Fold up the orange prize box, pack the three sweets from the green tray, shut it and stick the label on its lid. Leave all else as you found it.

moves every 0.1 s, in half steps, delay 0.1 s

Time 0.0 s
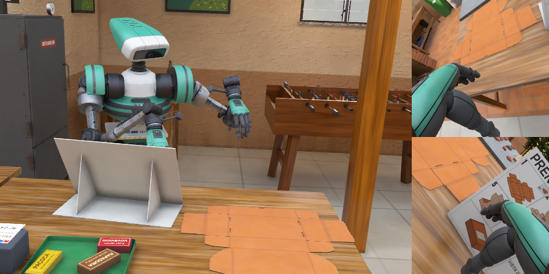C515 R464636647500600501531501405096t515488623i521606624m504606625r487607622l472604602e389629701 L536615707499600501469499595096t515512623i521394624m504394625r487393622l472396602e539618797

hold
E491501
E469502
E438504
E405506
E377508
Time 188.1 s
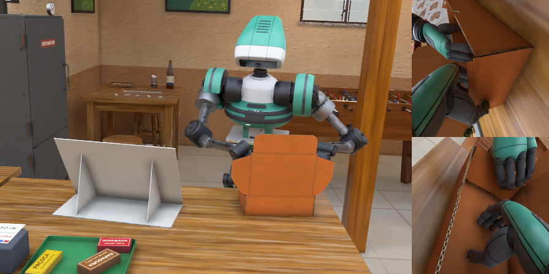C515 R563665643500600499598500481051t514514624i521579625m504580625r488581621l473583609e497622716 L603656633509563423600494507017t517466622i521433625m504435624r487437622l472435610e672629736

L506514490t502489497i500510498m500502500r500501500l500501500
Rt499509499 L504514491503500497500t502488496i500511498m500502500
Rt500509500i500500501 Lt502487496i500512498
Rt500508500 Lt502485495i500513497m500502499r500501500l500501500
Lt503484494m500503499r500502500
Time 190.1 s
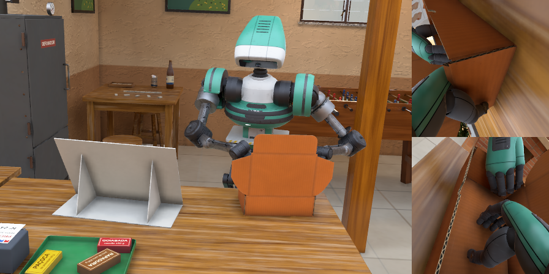C515 R563665643501600499598499481050t515514624i521579626m504580625r488581621l473583609e497622716 L603662633517563424598482506013t514466623i520437625m504439624r487440622l473438609e670631734

Lt503495499m500499501
hold
Rt502505500i500505500 L503516495500502500500t502491497i500504499
L505502495498502509500t503479492i500511497m500504498
L507488494498500517500t505467483i500518494m501508496
L505488495497500513500t505467482i500519493
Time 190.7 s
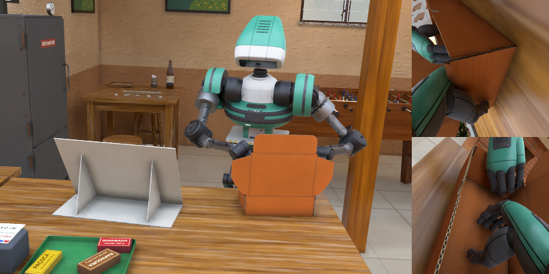C515 R563665643500600499598499481051t515514624i521580625m504580625r488581621l473583609e497622716 L604662633514564425599486506011t516464623i520437625m504439624r487440622l473438609e671630734

Rt502505500i499505500 Lt503468483i499520492m500507497r500502500l500501500
Lm500508498l500502500
Li499521492r500502500
Lt501468483m500508497r500502500l500502500
Ri499503501 L499494498
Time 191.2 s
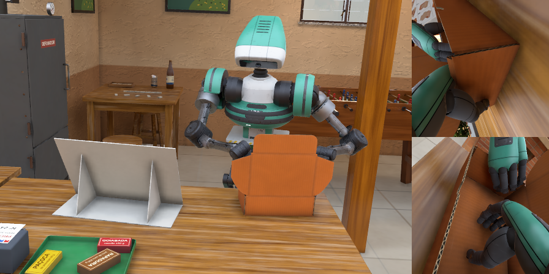C515 R563665642501600499598499482052t516513624i521581625m504580625r488581621l473583609e497622716 L604661632512564424599489507006t518461622i520440624m504441624r487442622l473440609e672629735

Rt501505501
Lr501505498
L499498498
L499510498
L499522498t499468482
Ri500502500 L498530501499500498500
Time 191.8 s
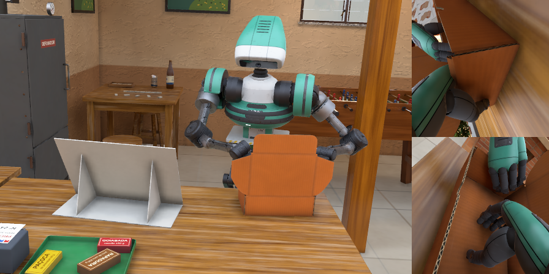C515 R563665642501600499598499481053t516513625i520581626m504580625r488581621l473583609e497621716 L604661632512564424599489506006t518461623i520440624m504441624r488443622l473441609e672629735

Rt501505500 L498540499502502493500
L498540499t504468483
Li500516493m501505498
Ri501501500 L499538498498502499500
Rt503505500i501500500
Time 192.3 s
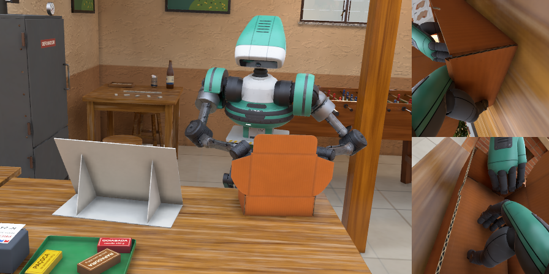C515 R563665643500600499598499481053t514513625i520582626m504580625r488581621l473583609e497621716 L604662632514564425599487507003t516462623i520443624m504443623r488445621l473441609e671630734

hold
Ri502500500
Rt503505500i502499500 Lt503470485i499514494m500504498r500502499
L499542498t503475488i499511495m500502499r500501499
L499546498499504498500t502479491i499509497m500501500
Ri501498500 Lt502481492i500508497
L499546496t502483493i500507498m501500500
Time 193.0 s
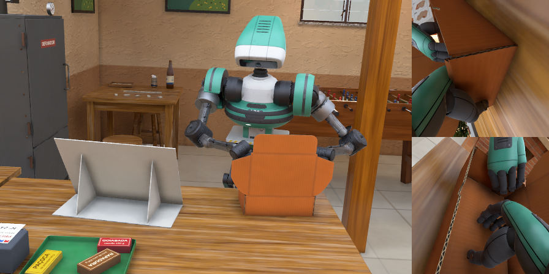C515 R563665643500600498598499481053t514513624i521582625m504580625r488581621l473583609e497622716 L604662632514564425599487507004t515462623i520443624m504444623r488445621l473441609e671630734

Lt502484494i501506498m500499500
Rt504505500i500497500 Lt503484494i500505498
hold
Lt503484495i500504499
Ri500496500 L503538497t504481493i500506498m500501500
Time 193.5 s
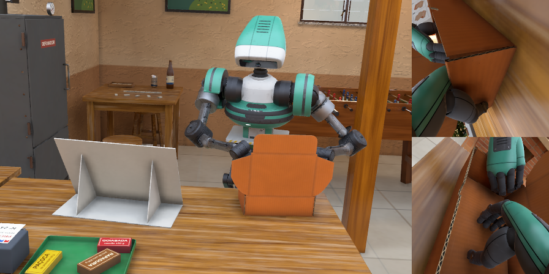C515 R563665643501600498598499481053t514513624i522582625m504580625r488581621l473583609e497622716 L604663632514565425599487507006t514465623i520444624m504443623r488446620l473441609e670630733

L503530497496504501500t505469486i500512495m500504499r500502500
L503520497495504503500t506465482i499515493m500506498
L501512498495502505500t506464482i499516493m500506498r500502499l500501500
Ri499495499 L501504498495504505500t506464481r501503499l500502500
hold
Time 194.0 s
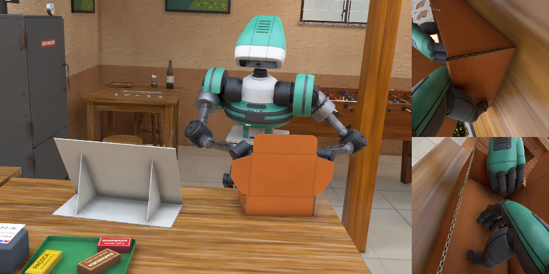C515 R563665642501600499598499481053t515513624i522581625m504580625r488581621l473583609e497622716 L604663632513566426599488507004t514463623i520444624m504444623r488446621l473441609e671630734

Li500517492m501506497
Ri500498500 Lr500504498
Ri500499501m500500501
Ri500500501 L499516498
L501526498
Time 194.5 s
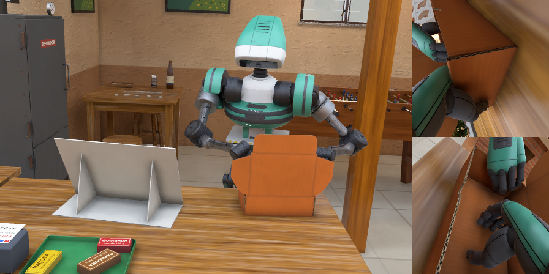C515 R563665642500600499598499481051t516513624i521578625m504580625r488581621l473583609e497621716 L604663632513565425599489507004t515463623i519444624m505444623r488446621l473443609e671629735

Rt502506501i500501501 L501534498e497506511
L501542498e495508512
Ri500502500 L501544498e501502510
hold
hold
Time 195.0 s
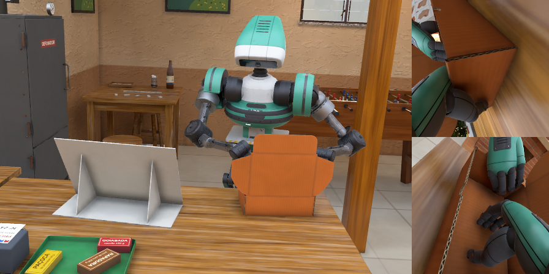C515 R563665643501600498598499481050t514514625i520579626m504581626r488581621l473583609e497621716 L604663632513565425599489508004t514463623i518445623m505445623r488446621l473443609e670630735

Ri501502500
Rt504504500
Ri501502500
L501544498t506467483i502514494m500505498r500502499
Ri500502500 L501546498t505471487i502512496m500503499
Ri500502500m500500499 L501550498t504475489i501510496m500502499r500501500
Rt504503500 Lt503477491i499508497m500501500
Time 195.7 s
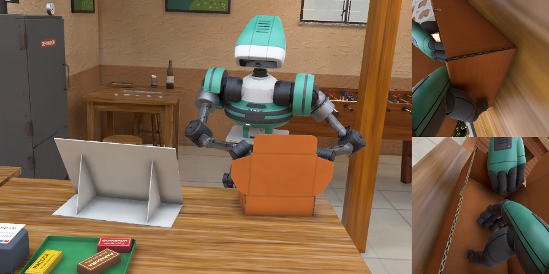C515 R563665643500600498598499481051t514514624i521580625m504580625r488581621l473583609e497621716 L604663632513565425599490508004t514464623i521445624m505445623r487446620l473443609e670630735

Lt503479492i499507497
L503550497t504480493i500506498
Ri500502501m500500501 Lt504481493m499500500
Li500505498
Lt504482494i500505498
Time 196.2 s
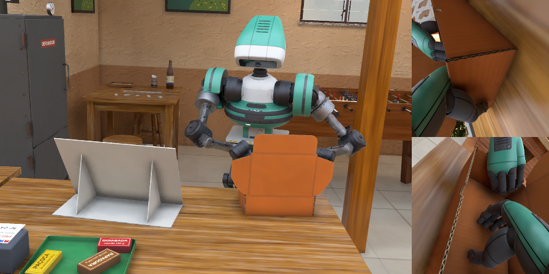C515 R563665643501600498598499481051t514514624i521580625m504581625r488581621l473583609e497622716 L603663632512566426599490507005t513465624i520445624m504445624r487446621l473443609e670630734

Rt504502501
Lt504484495i500504499m500499500
L503550495t504486496i500502499
L503552495t503488497i500501500m500498501r500500501
Lt503489497
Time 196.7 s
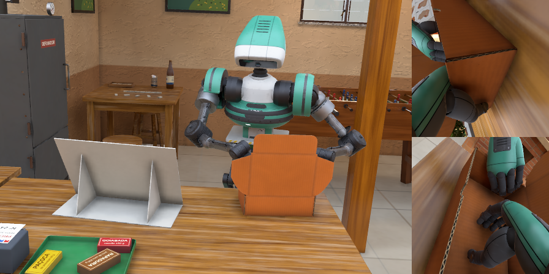C515 R563665643501600498598499481051t514514624i521580626m504580625r488581621l473583609e497622716 L603664632512566426599490507007t513466624i520445624m504444624r487446621l473443609e670630734

L505550497t503490497i501500500
Rt505501501
Ri501503500 Lt503491498
Lm500499500
Li500499500
L505546495r500499500
L505540497t503491498
L505530497
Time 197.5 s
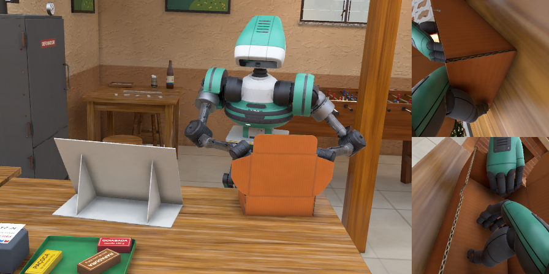C515 R563665643500600498598499481051t514514625i522581626m504580625r488581621l473583609e497621716 L603664632512567427599490507009t512467625i521444624m504442624r487446622l473443609e670630734

Rt505500501i500502500 L503522497t503494498i500499500r500498500l500499500
Rt504500500i499502499 L501514498490504501500t502498499i500496501m500498500r500495500l500495500
L500506500t502503500i500493502m500495501r500491500l500494500
L501496504t501502500i500495501m500496501r500493500l500493500
L501482512t500507500i500493501m500493501r500492500l500492500
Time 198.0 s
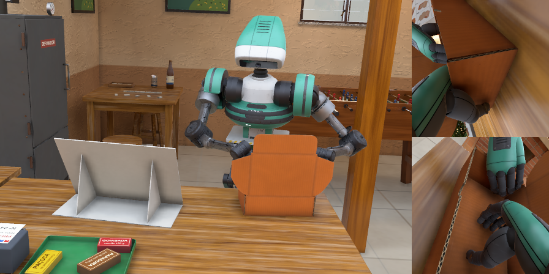C515 R563665642500600499598500481054t516512624i521582625m504580625r488581621l473583609e497621716 L603663632512565425599490506015t515468624i521439625m504438625r487439622l473438609e671630734

L499470521t500502500i500498500m500498500r500498500l500496500
Rt503503501i500500501 L498458532t500506500i500494500m500494500r500494500l500493500
Ri500499501m499502501 L499448542t500501500i500499500m500499500r500499500l500498500
Ri500498501 L499442550t500506500i500493500m500494500r500493500l500493500e513490534
Rm499502500 L499444552t500506500i500494500m500494500r500494500l500494500e509494535
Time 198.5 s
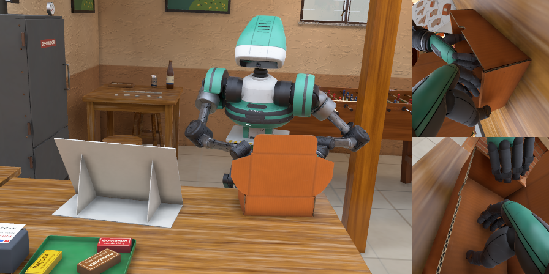C515 R563665642500600499598499481054t516512625i521582625m504580625r488581621l473583609e497621716 L603651641510564423599490505026t515474624i521433626m504433625r487432622l473430610e675626739

Rt502503500i500498500 L500468531e506496521
Rt502504500 L500492506e502498506
Rt501503500i500499500m501500500
Rt500506500i500497500m501498500 L501504496
R495526503t500511499i500495499m501497499 L506504498502500499500
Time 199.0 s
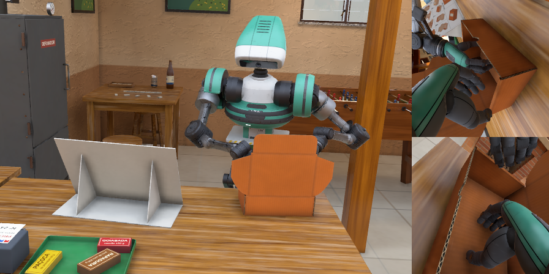C515 R563665642501600499598499481055t516512624i521582625m504581625r488581621l473583609e497622716 L602644647510564424599490505038t515479624i521427626m504427625r487426622l473424610e676625744

R495496503501502498500t500512499i500494500m500497500 L538504510515508500500
R497458503 L572502522527516501500e534448528
R498424509499502496500t500503500 L586496527532520502500e523462533
R494414518499504498500t499491501i500504500m500502500e470478496 L589494532532522504500e511480524
R490420525 L584496533532522504500e506486515
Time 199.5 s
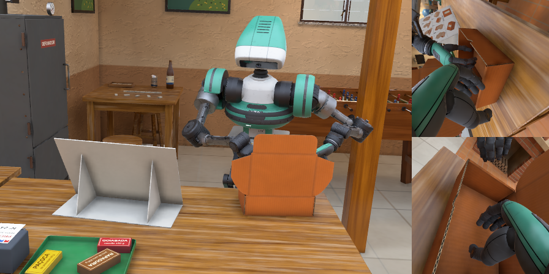C515 R562655644502600499598498480040t515522624i521576625m504578625r488581621l473583609e494621716 L617644652500577436599492491038t515479624i521427626m504426625r487426622l473424610e681618749

R491452519 L549500522521514501500e503494503
L516502506508504500500e501496498
Le501498498
hold
hold
